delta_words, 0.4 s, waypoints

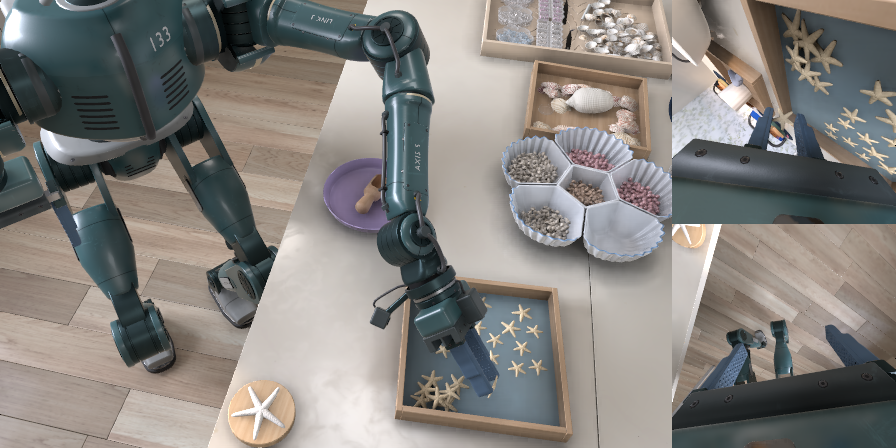R -371 577 433, 0 100 0, -84 0 -54, 110. L 196 738 355, 49 56 -67, 43 51 74, 30. Camera 797, 0 77 64, 100 0 0

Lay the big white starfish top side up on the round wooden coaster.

R right 0 L right 8 down 12 away 2 tipaway 13 cw 19 tipright 27 close 1
